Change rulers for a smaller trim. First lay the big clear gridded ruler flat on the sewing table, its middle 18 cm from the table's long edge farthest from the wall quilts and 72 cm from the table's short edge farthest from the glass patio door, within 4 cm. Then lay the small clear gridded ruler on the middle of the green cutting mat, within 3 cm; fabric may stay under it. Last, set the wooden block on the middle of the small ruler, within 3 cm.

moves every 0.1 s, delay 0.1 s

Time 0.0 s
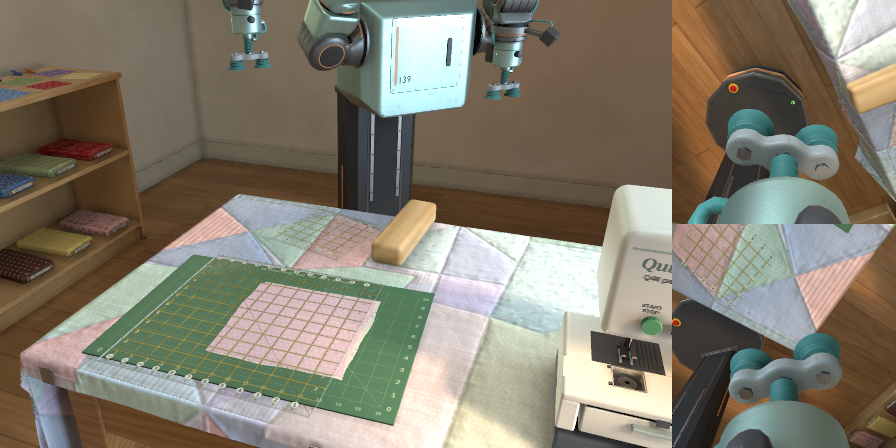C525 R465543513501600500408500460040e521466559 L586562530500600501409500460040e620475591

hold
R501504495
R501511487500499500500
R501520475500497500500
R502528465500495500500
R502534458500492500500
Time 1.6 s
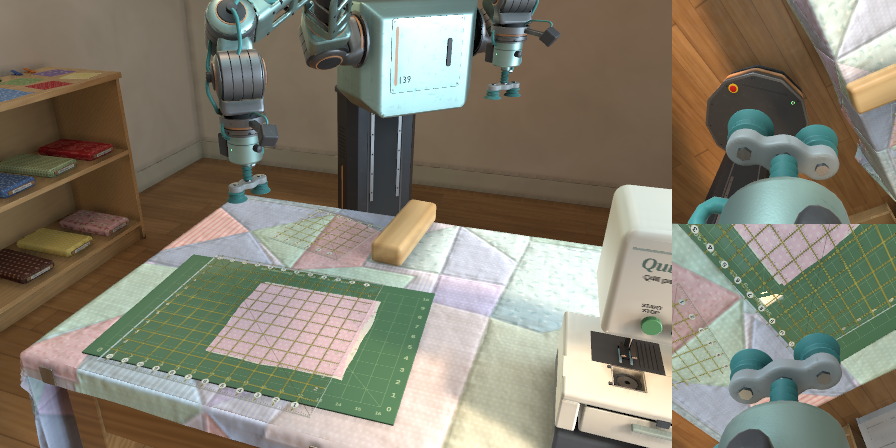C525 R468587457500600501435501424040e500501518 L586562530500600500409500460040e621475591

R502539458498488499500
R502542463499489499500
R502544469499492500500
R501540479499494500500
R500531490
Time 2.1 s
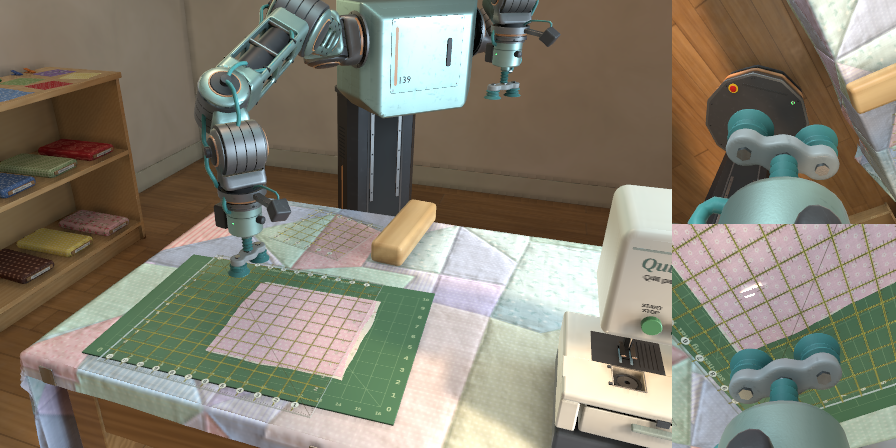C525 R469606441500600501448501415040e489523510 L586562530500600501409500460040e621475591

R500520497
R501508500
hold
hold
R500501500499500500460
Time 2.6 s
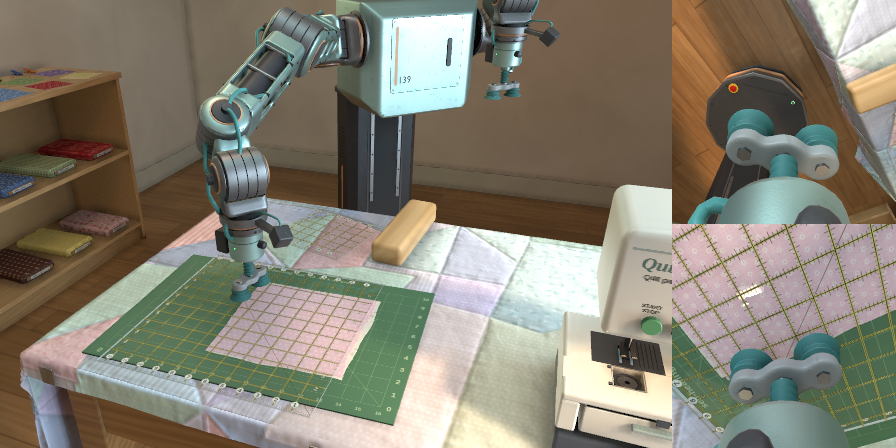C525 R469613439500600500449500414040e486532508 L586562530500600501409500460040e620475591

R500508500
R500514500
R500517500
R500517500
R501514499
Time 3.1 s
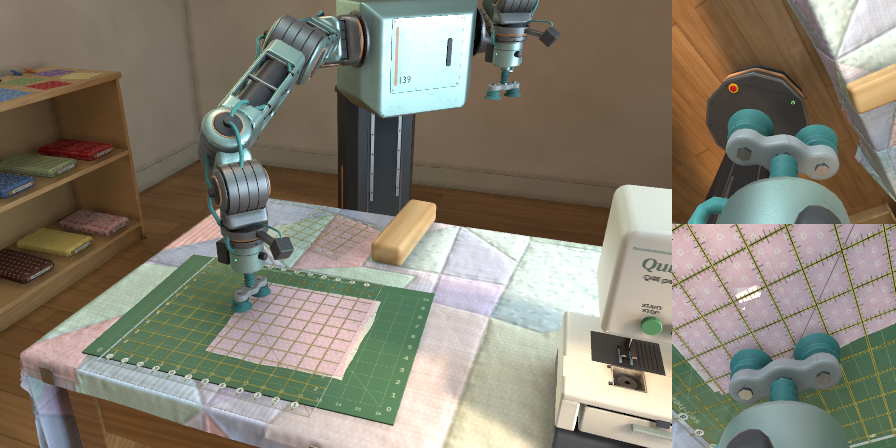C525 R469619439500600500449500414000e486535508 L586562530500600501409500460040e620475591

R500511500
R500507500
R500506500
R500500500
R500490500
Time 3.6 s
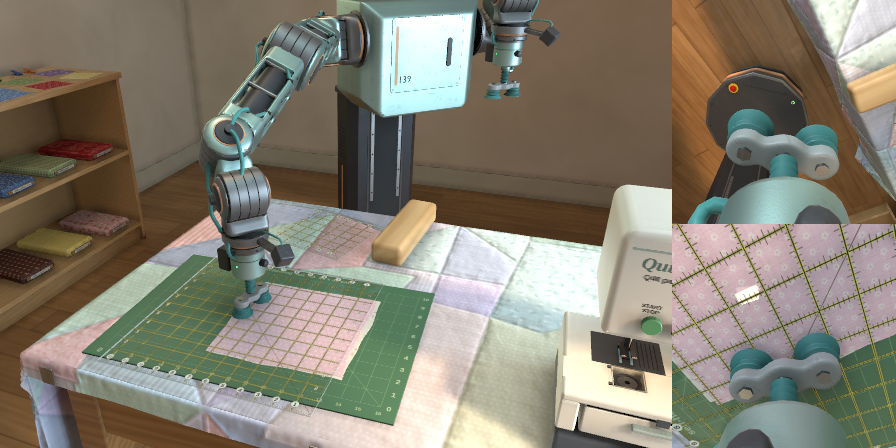C525 R469621439500600500449500414000e486538508 L586562530500600501409500460040e620475591

R500475499
R500462499
R501461500
R500470501
R500483499
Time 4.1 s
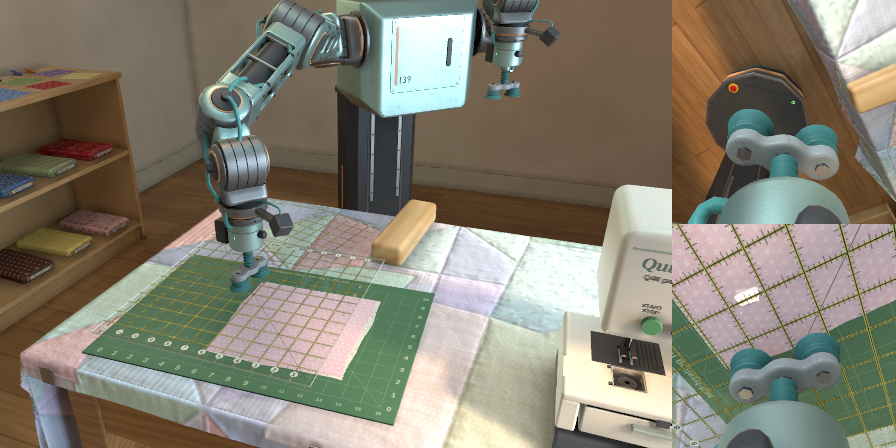C525 R469606439500600500449500414000e487527509 L586562530500600501409500460040e620475591

hold
hold
hold
R510499506
R522499512
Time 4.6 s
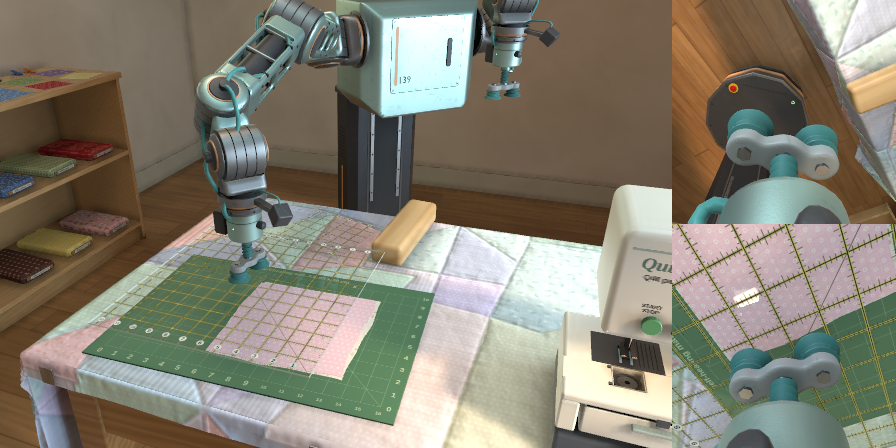C525 R470605440500600500449500414000e488525509 L586562530500600501409500460040e620475591

R535498519
R544498525
R549498528e557480510
R550498528e554484513
R551499528
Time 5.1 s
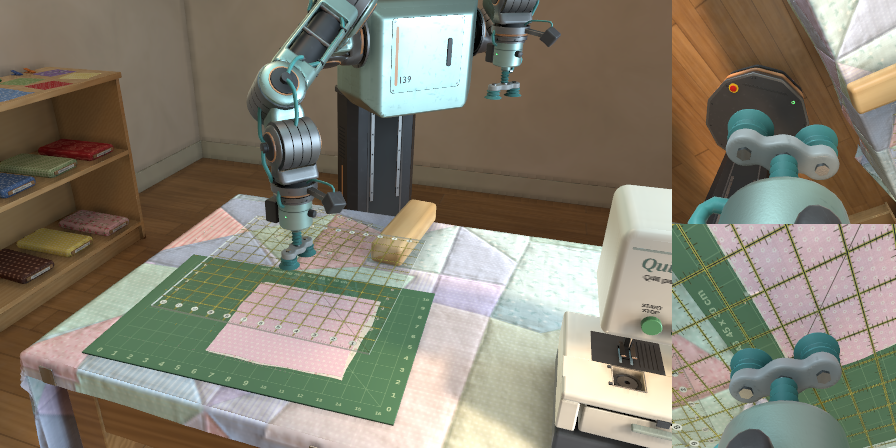C525 R490605450500600499449499414000e508516512 L586562530500600501409500459040e620475591

R551499529 L500500500
R551499529501499500500
R552498529
R552499527
R552499524500500500500
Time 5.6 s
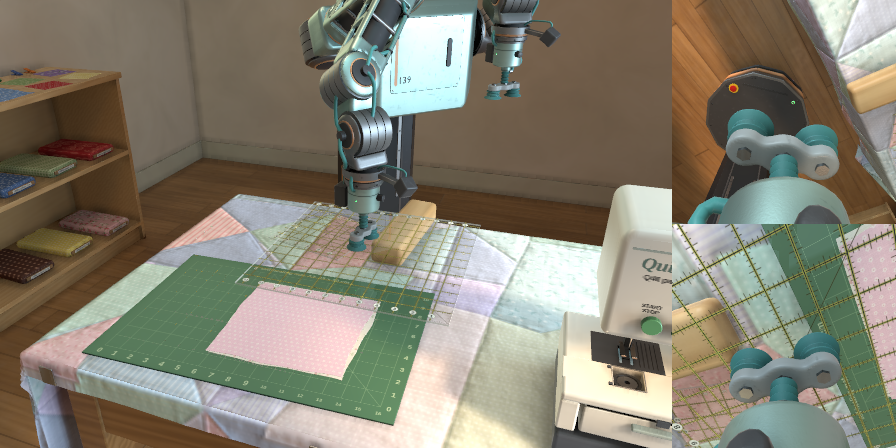C525 R519605466500600500449500414000e537508525 L586562530500600501409500460040e620475591

R554499519
R556499514
R558499509e515496513
R557499504e506495507
R557498497e504501502
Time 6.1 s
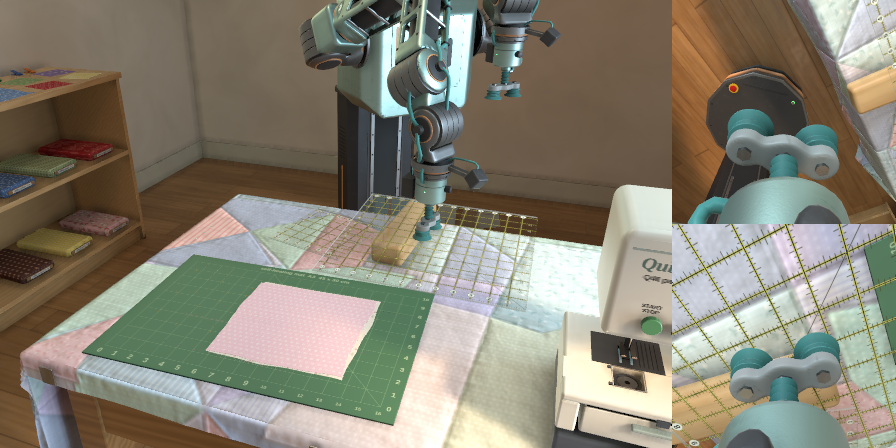C525 R545605472499600500449500414000e547506532 L586562530500600501409500460040e620475591

R557498492e505510497
R557499487
R556500484499500499500
R555503483
R554507482
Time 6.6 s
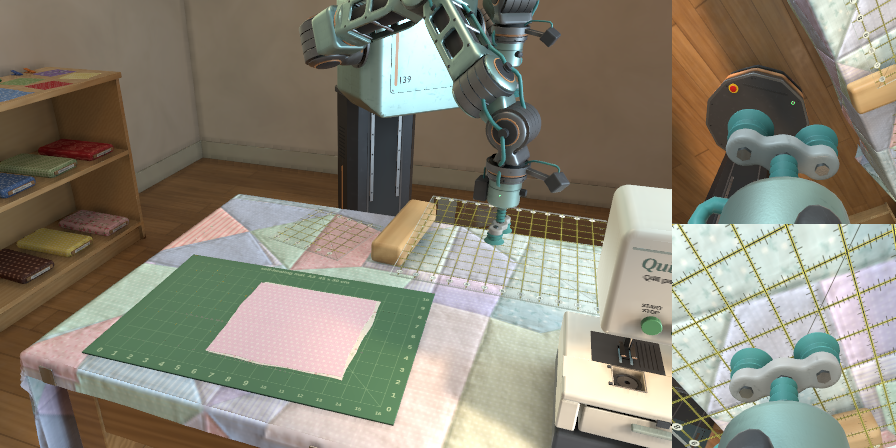C525 R575605466499600500448500414000e549513530 L586562530500600501409500460040e620475591

R551517483
R544527485
R528532490499500498500e499564492
R513531495e498549498
R504524498499500499500e500534501
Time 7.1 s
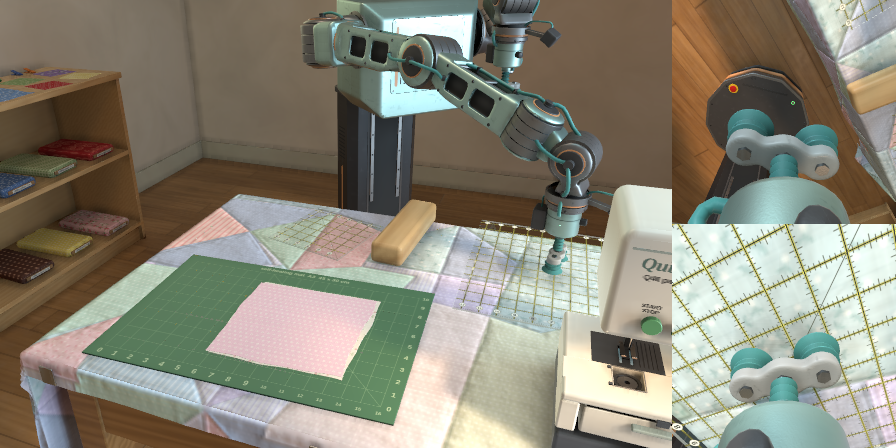C525 R596619459500600500448500414000e549548523 L586562530500600501409500460040e620475591

R501516500499500500530e501520502
R500509500e500509501
Re499505500
hold
hold
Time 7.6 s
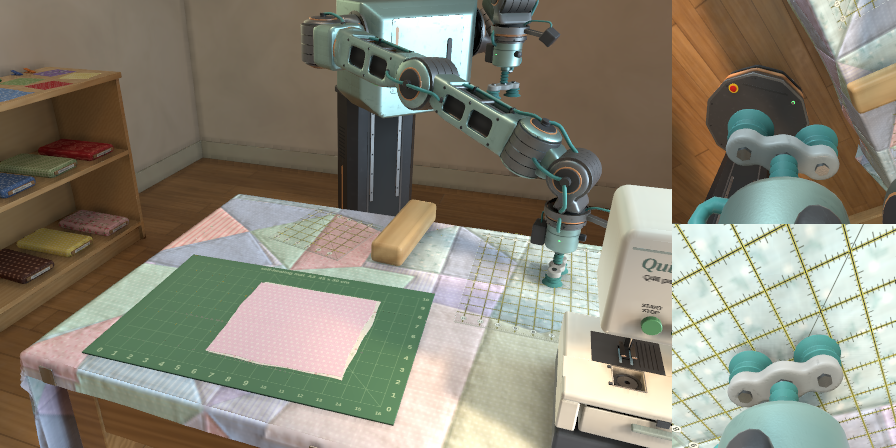C525 R596623459500600500448500414040e548554523 L586562530500600501409500460040e620475591

hold
hold
hold
R500490500
R499476500
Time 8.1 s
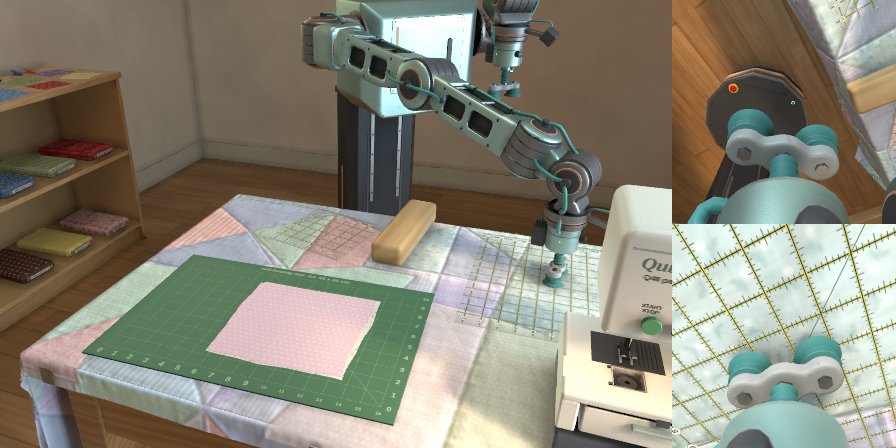C525 R596623459500600500448500414040e548554523 L586562530500600501409500460040e621475591

R494461503
R486454507
R473458513500499500500
R460469519
R451482524e500439521
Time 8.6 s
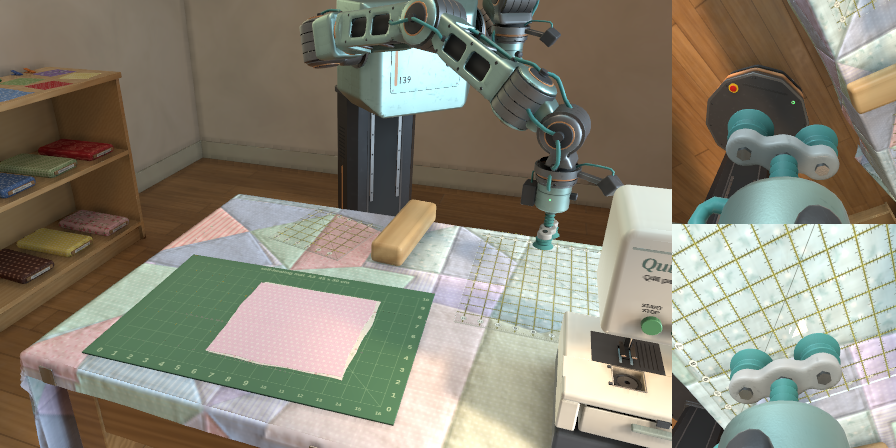C525 R586603464500600499449499414040e550520528 L586562530500600501409500460040e620475591

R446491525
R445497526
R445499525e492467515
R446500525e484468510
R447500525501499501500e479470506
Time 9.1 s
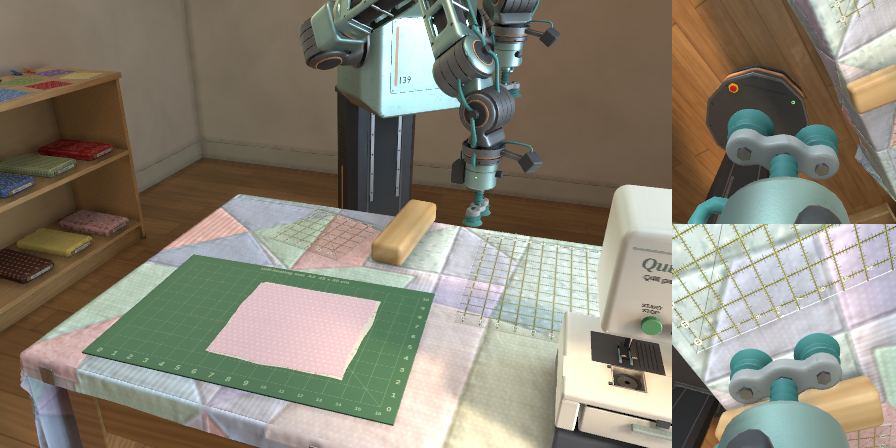C525 R561600476501600499449500414040e549502536 L586562530500600501409500460040e620475591

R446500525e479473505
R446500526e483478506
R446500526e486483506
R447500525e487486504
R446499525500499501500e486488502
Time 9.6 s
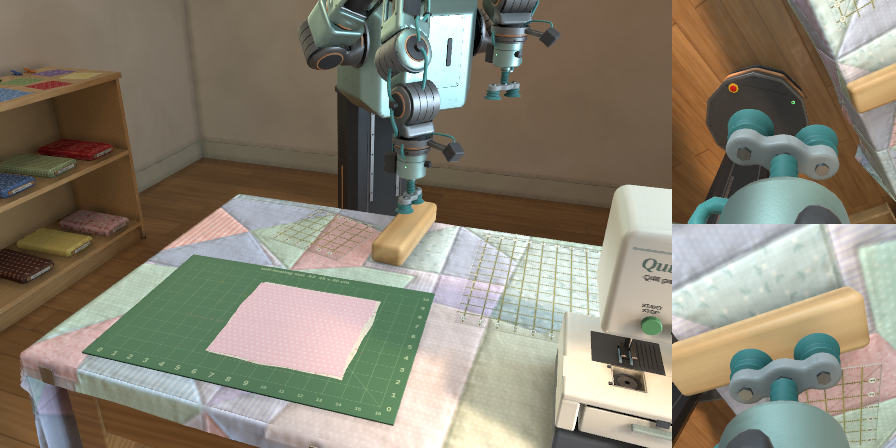C525 R531600491501600500449500414040e538487540 L586562530500600501409500460040e621475591

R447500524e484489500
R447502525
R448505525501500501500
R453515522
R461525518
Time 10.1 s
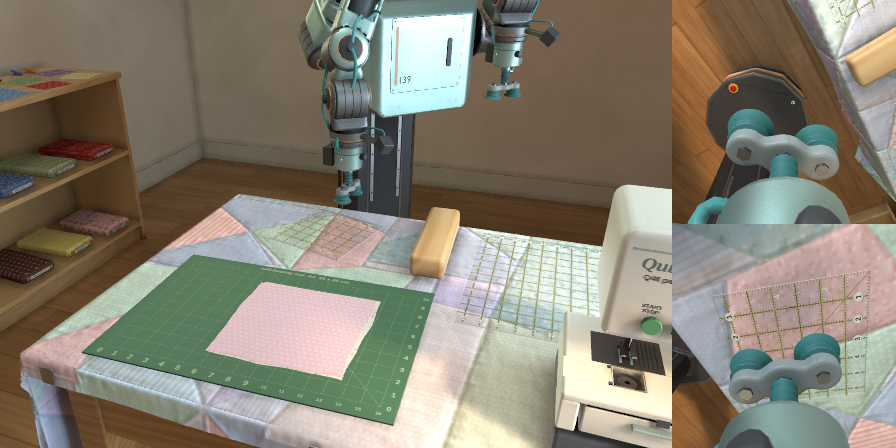C525 R507602502501600500450500414040e530484538 L586562530500600501409500460040e621475591

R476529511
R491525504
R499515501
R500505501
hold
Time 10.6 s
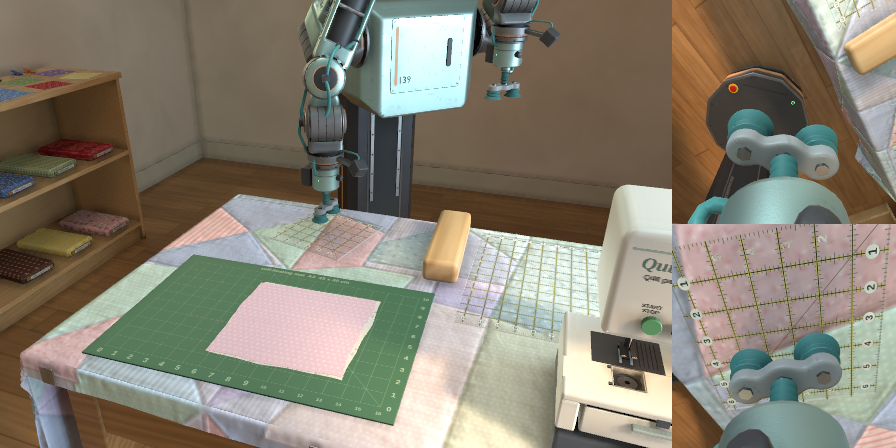C525 R498613506500600500450500413040e524491529 L586562530500600501409500460040e621475591

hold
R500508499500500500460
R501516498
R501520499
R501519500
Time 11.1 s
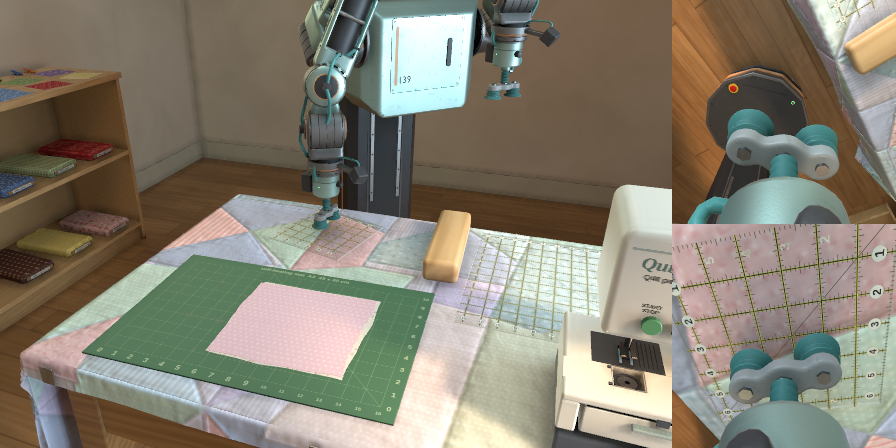C525 R498618506500600500450500414000e524494527 L586562530500600501409500460040e620475591

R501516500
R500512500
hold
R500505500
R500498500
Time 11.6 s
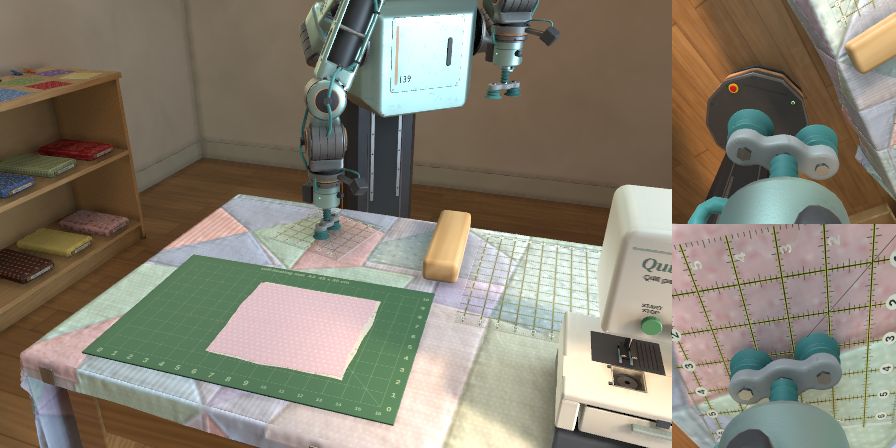C525 R499622506500600500450500413000e524499523 L587562531500600500409500460040e621474591

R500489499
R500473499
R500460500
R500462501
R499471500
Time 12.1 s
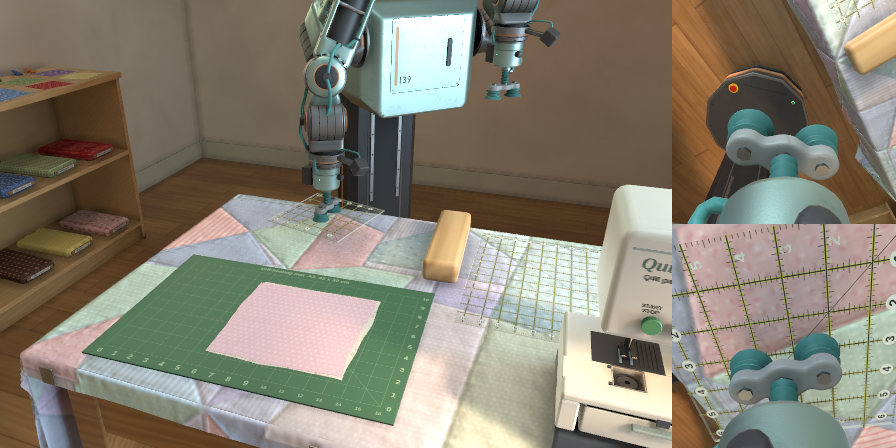C525 R499609506500600500450500413000e524488532 L586562530500600501409500460040e620475591

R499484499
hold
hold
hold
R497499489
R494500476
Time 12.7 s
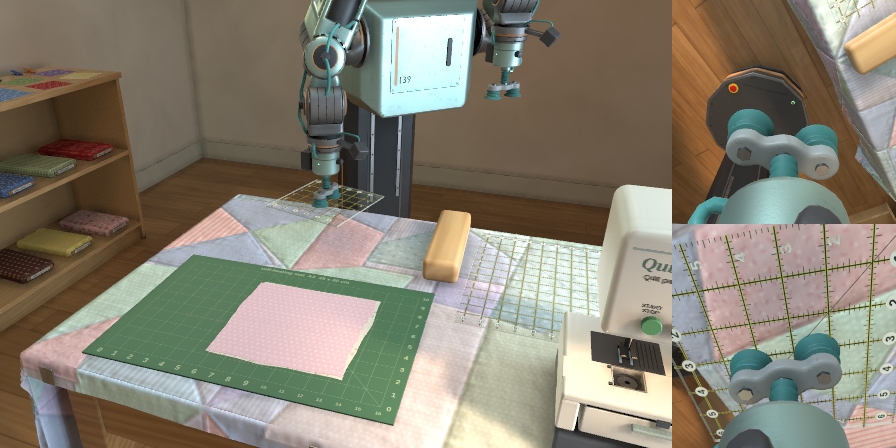C525 R498605506500600500450500413000e523485534 L586562530500600501409500460040e621475591

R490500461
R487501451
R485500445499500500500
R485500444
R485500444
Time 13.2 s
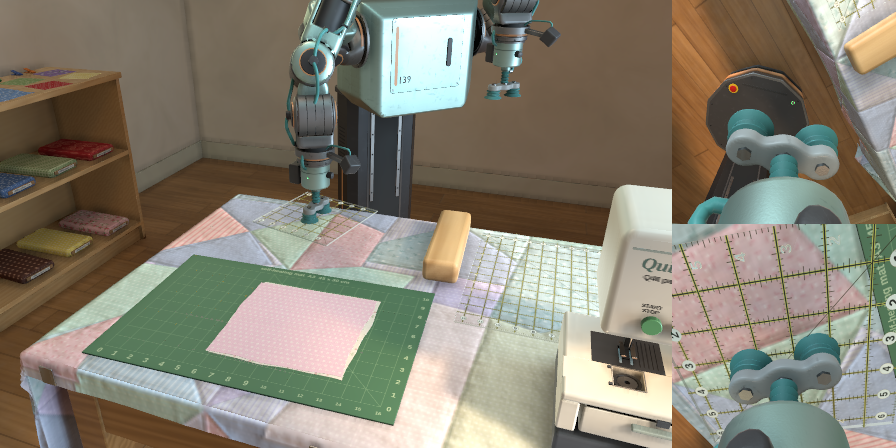C525 R493605486500600501450501413000e517491527 L586562530500600501409500460040e621475591

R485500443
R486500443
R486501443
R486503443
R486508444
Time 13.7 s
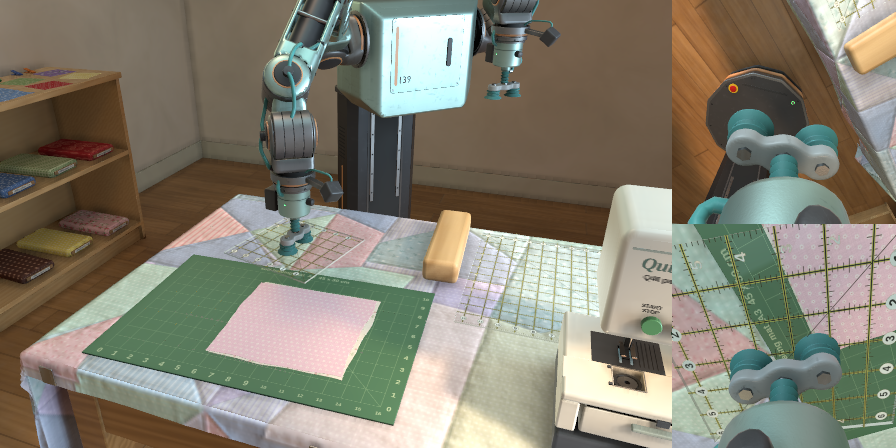C525 R485605457499600501450501413000e504505516 L586562530500600500409500460040e621475591

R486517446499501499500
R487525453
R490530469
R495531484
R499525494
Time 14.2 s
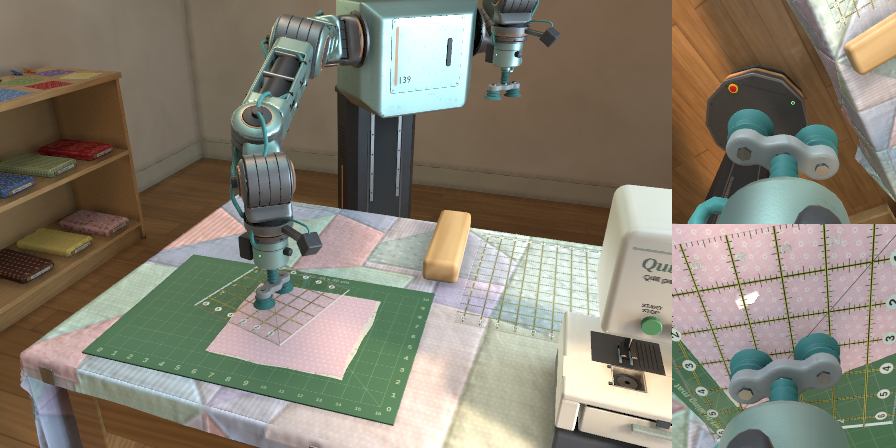C525 R478616431500600501449501414000e487541507 L586562530500600501409500460040e621475591

R501516499499500500530
R501508500
hold
hold
hold
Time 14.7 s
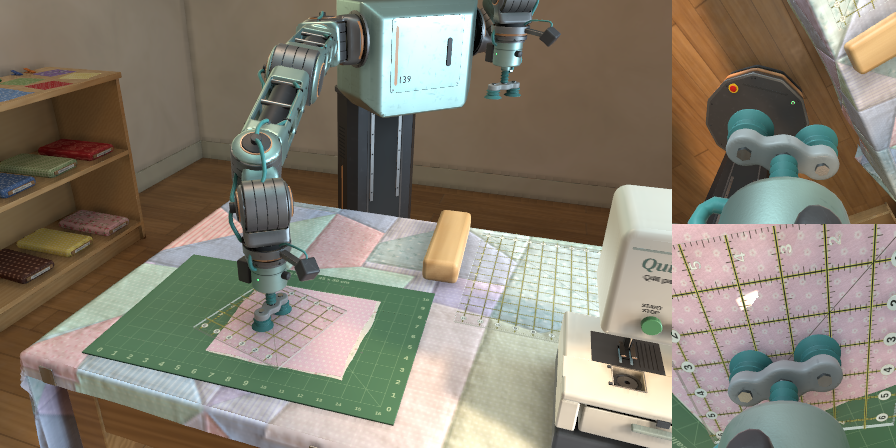C525 R478622431500600500449500414040e486546508 L586562530500600500409500460040e620475591

hold
R500490500
R501478500
R504463502500499500500
R510454507
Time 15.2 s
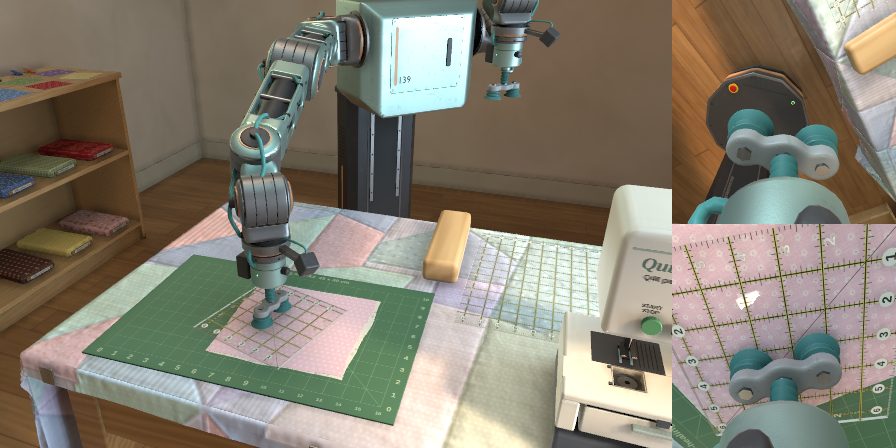C525 R478616431500600500450500414040e487537508 L586562530500600501409500460040e620475591

R521455514500498500500
R531462521500497500500
R539475527500496500500e534446515
R543487531501496500500
R545495533501496501500
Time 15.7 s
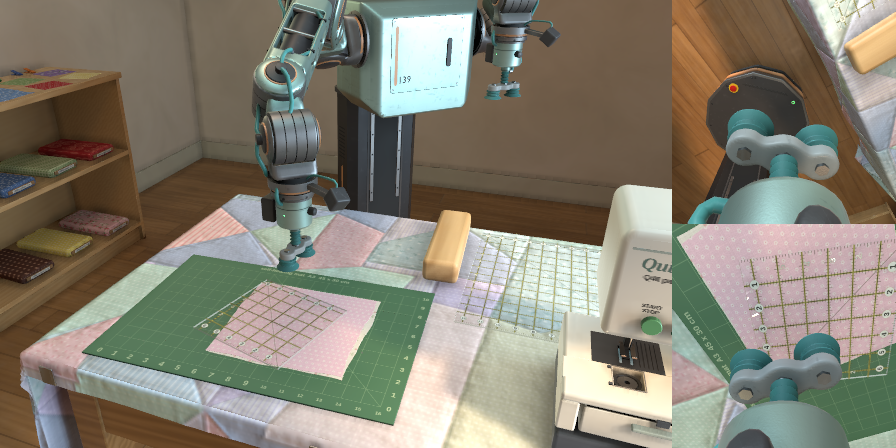C525 R490599439500600499453499412040e498514512 L586562530500600501409500459040e620475591

R545499533501496501500
R546500533501496500500
R547500533501496500500
R547500534501496500500
R546500534501496500500
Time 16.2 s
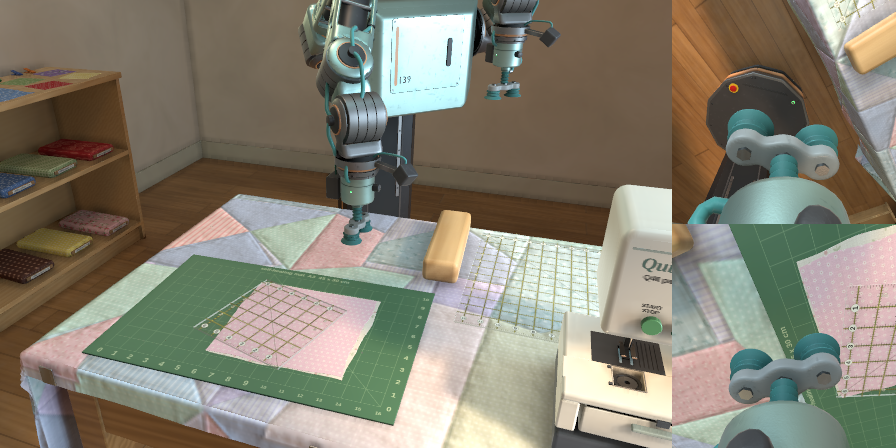C525 R516597457500600500460499408040e521498523 L586562530500600501409500460040e620475591

R545500533500497500500
R546500533500497500500
R546500533501496500500
R546501533501496500500
R544504531501497500500
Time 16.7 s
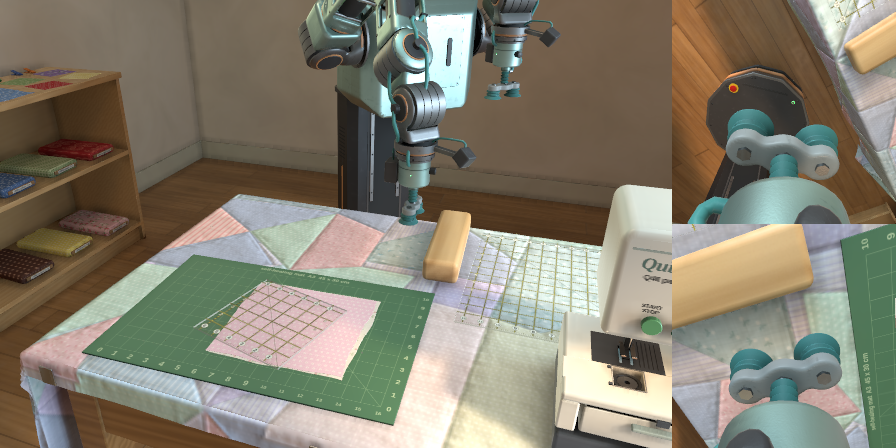C525 R540597474499600500466500406040e536492534 L586562530500600501409500460040e620475591

R540508528500497499500
R528514520
R515516511
R506512505501500500500
hold
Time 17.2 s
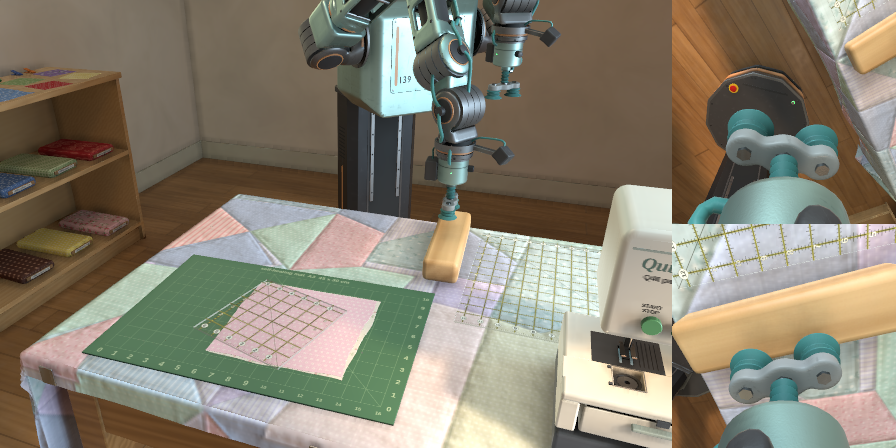C525 R555603484500600500469500405040e544494538 L586562530500600501409500460040e620475591

hold
hold
hold
R499507496500500500460
R499515493
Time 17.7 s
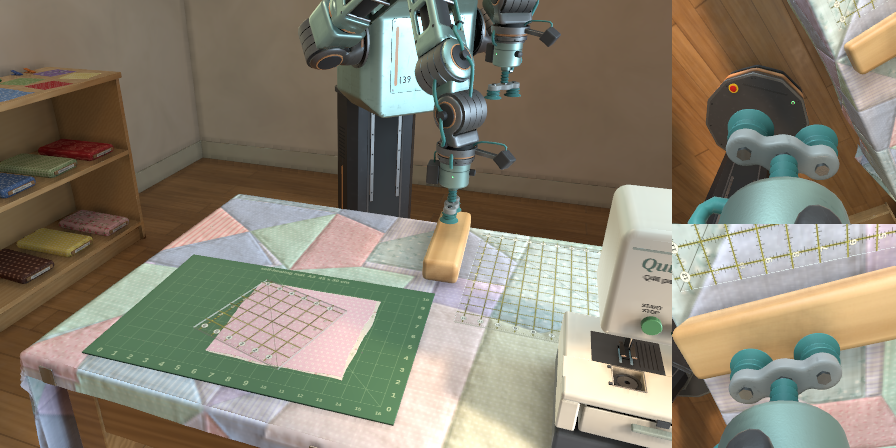C525 R555604484500600500469500405040e544495537 L586562530500600501409500460040e621475591

R500520494
R500520496
R500516498
R500511499
R500508499
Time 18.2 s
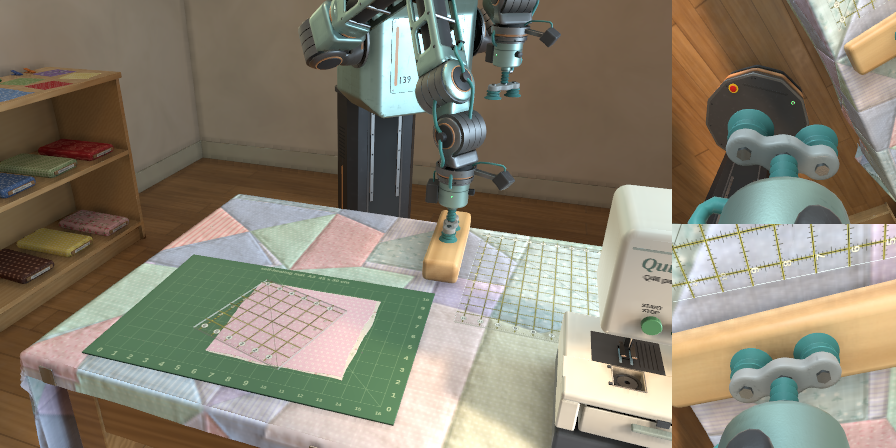C525 R555612482500600500469500405000e544501533 L586562530500600500409500460040e621474591

R500507500
R500502500
R500494499
R500482499
R500471500
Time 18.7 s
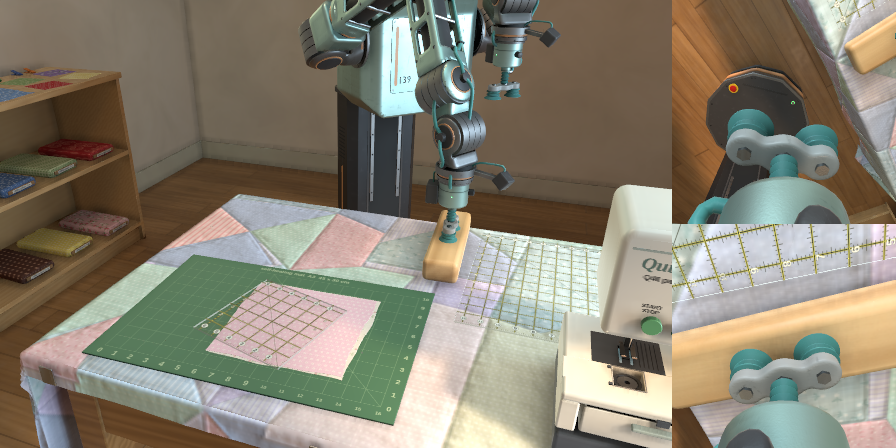C525 R555612482500600500469500405000e544501534 L586562530500600501409500460040e621475591

R499469501
R500476501
R500486500
hold
hold
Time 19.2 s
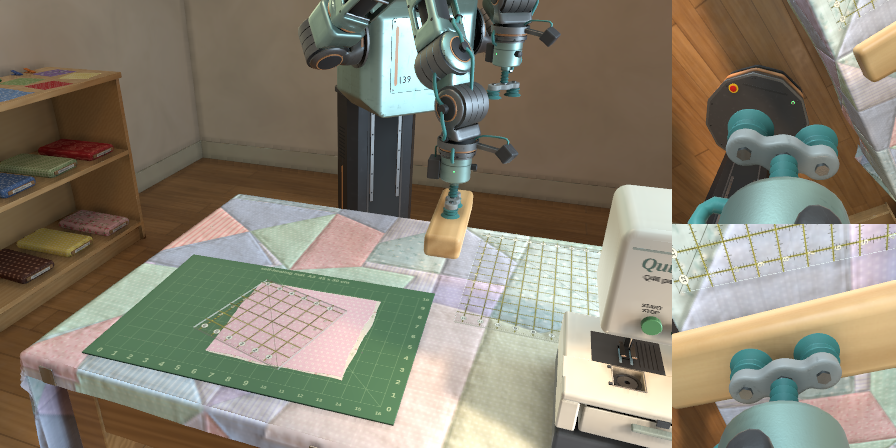C525 R555600482500600500469500405000e542493538 L586562530500600501409500460040e620475591

hold
R491498494
R480498486
R467499477
R459500472
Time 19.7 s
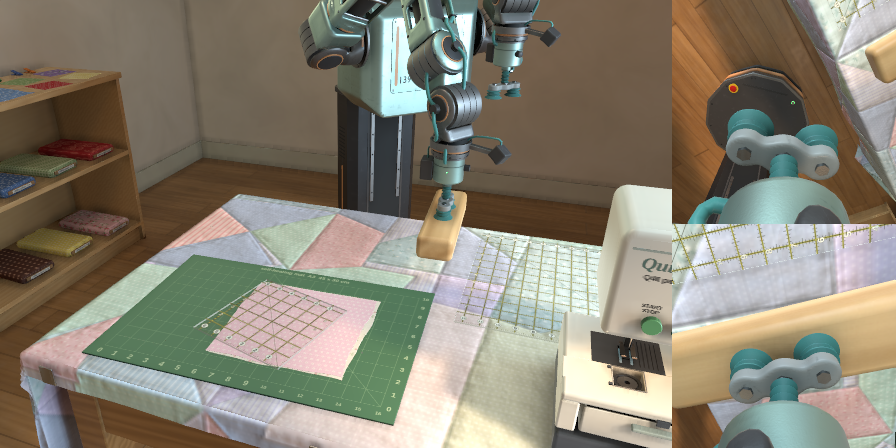C525 R549600478500600500469500405000e540493536 L587562530500600501409500460040e621475591

R454499469
R453498469
R452498468
R452499467499501500500
R453499468
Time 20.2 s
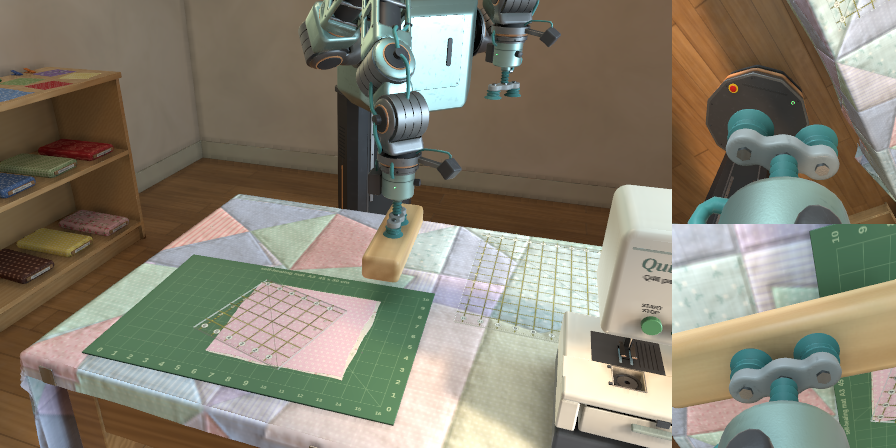C525 R523600461500600500469500405000e524499523 L586562530500600501409500460040e621475591

R453499468
R452498468
R452499467
R452500467
R453502468
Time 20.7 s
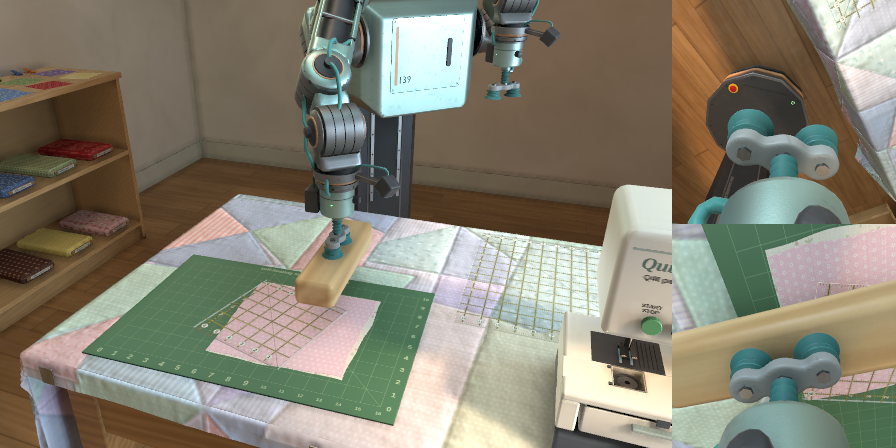C525 R500600446500600501468500405000e509507515 L586562530500600501409500460040e621475591

R454507469
R457512470
R467518478
R479522486
R491519494
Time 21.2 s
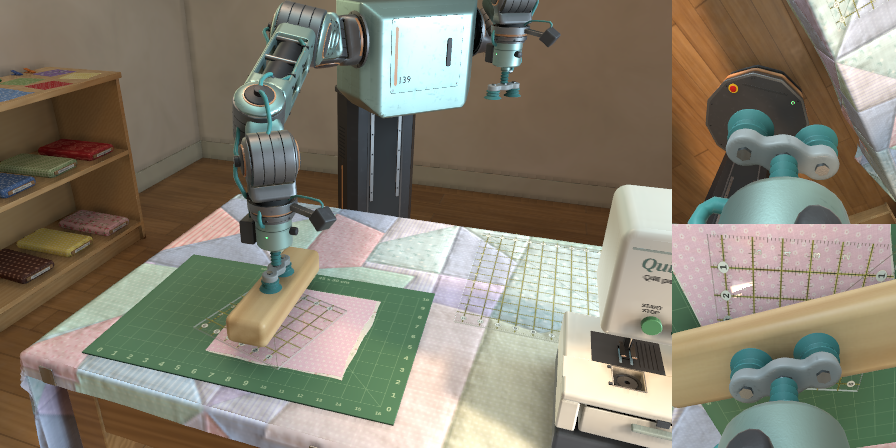C525 R478608431499600501469500405000e488532508 L586562530500600501409500460040e621475591

R498514498499500499530
R502507500
hold
R501505500500500500500
hold
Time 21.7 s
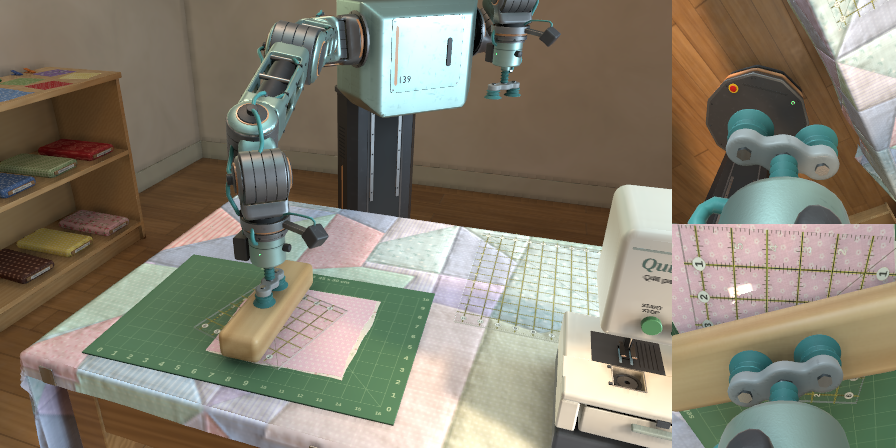C525 R478611431500600500469500405040e487536508 L586562530500600501409500460040e621475591

R501500500
hold
hold
hold
hold
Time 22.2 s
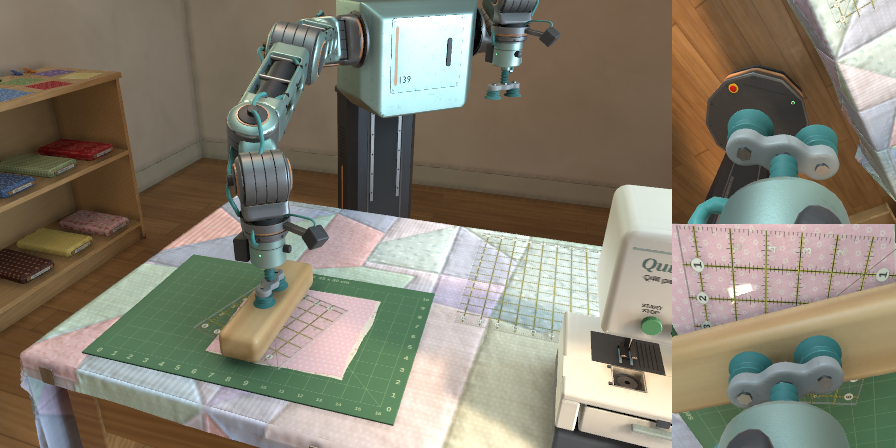C525 R478611431500600500469500405040e487536508 L586562530500600501409500460040e620475591

R501492500
R500483501
R501471503
R501463508
R503458515
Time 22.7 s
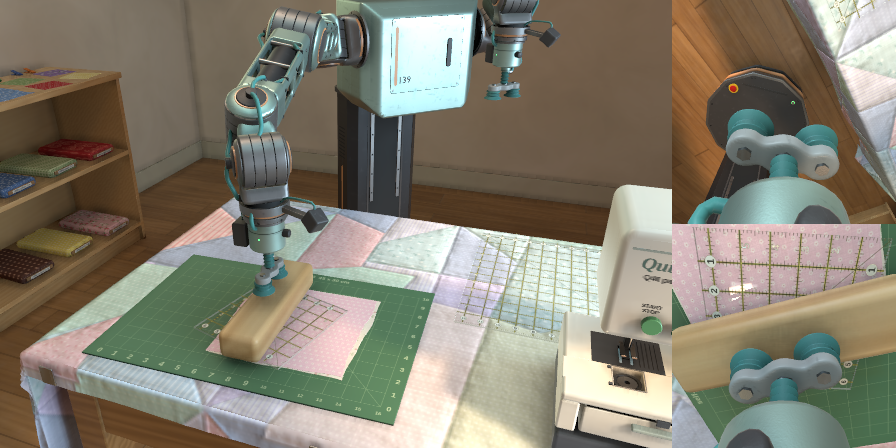C525 R478601432500600500469500405040e488526509 L586562530500600501409500460040e620475591

R503460523
R504467529
R504474531
R502481526
R502488519
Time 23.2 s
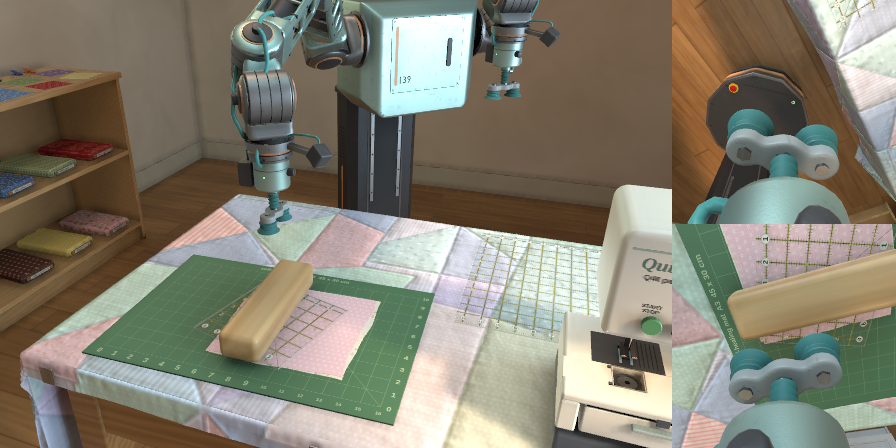C525 R480586445500600499468499405040e495505516 L586562530500600501409500460040e620475591

R501495510
R500498504501500501500
hold
hold
hold
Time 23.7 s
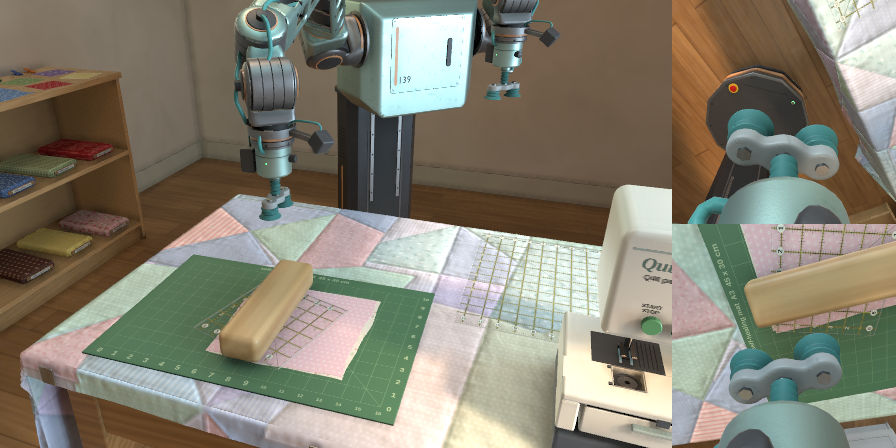C525 R480584448500600500468500405040e498499519 L586562530500600501409500460040e620475591

hold
hold
hold
hold
hold
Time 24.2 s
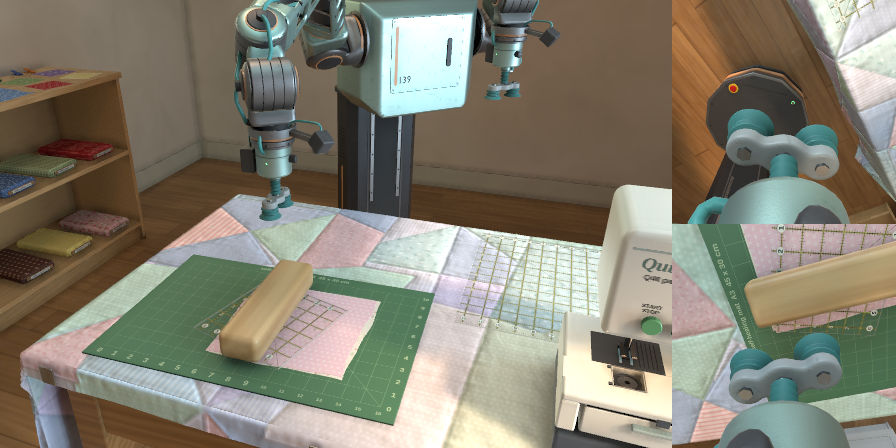C525 R480584448500600500468500405040e498499519 L586562530500600501409500460040e621475591

R500500500
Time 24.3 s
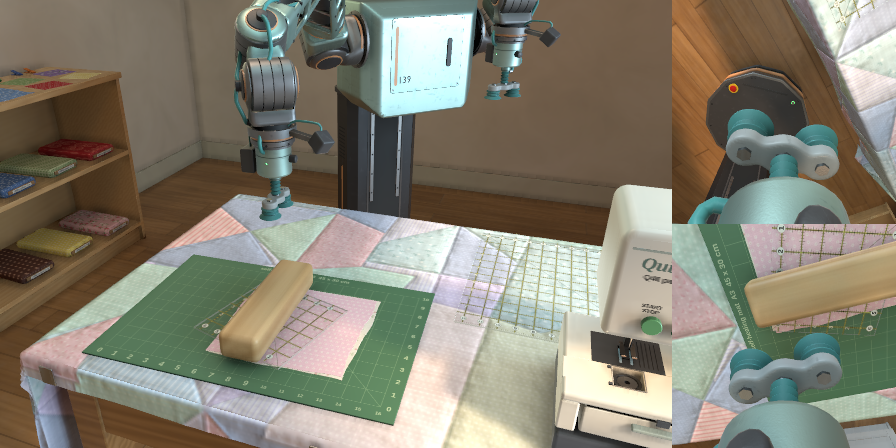C525 R480584448500600500468500405040e498499519 L586562530500600501409500460040e621475591

done
